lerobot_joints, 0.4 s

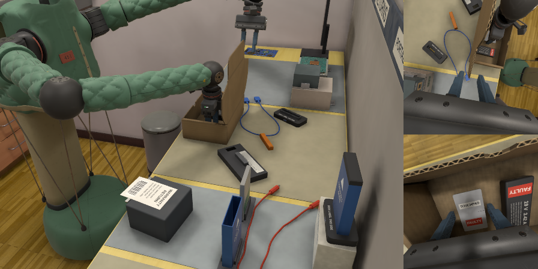R joints 94 30 -99 94 92 -83 58, 823 -59 20, 0 -1 -100, -9 100 -1, 73. L joints 109 40 -98 85 -64 79 -41, 884 165 250, 3 -34 -94, -100 -8 0, 31. Torso joints 627. Base. Camera 1277 -1111 711, -36 76 -54, 91 41 -4
{"right_j1.pos": 94.2, "right_j2.pos": 30.4, "right_j3.pos": -99.0, "right_j4.pos": 94.2, "right_j5.pos": 92.4, "right_j6.pos": -82.8, "right_j7.pos": 58.3, "right_grip.pos": 67, "left_j1.pos": 108.6, "left_j2.pos": 40.0, "left_j3.pos": -98.1, "left_j4.pos": 85.5, "left_j5.pos": -63.5, "left_j6.pos": 79.5, "left_j7.pos": -40.7, "left_grip.pos": 28, "t1.pos": 627.3, "forward.pos": 0.0, "left.pos": 0.0, "turn_left.pos": 0.0}

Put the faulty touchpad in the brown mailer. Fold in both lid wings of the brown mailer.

{"right_j1.pos": 97.8, "right_j2.pos": 31.6, "right_j3.pos": -97.2, "right_j4.pos": 95.2, "right_j5.pos": 95.6, "right_j6.pos": -85.2, "right_j7.pos": 57.0, "right_grip.pos": 67, "left_j1.pos": 108.6, "left_j2.pos": 40.0, "left_j3.pos": -98.1, "left_j4.pos": 85.6, "left_j5.pos": -63.6, "left_j6.pos": 79.4, "left_j7.pos": -40.7, "left_grip.pos": 28, "t1.pos": 628.9, "forward.pos": 0.1, "left.pos": 0.0, "turn_left.pos": 0.0}
